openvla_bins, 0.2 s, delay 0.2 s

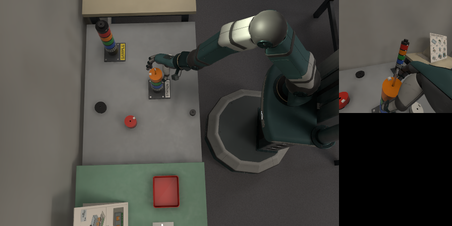R -57 -166 1332, -35 51 78, -68 -72 16, 68, tips 15 5 124, 22 89 126, 4 88 126. Base. Camera 1478, 0 -22 -98

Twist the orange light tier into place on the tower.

133 120 129 128 129 133 181 128 128 128 128 128 128 128 128 128 128 128 128
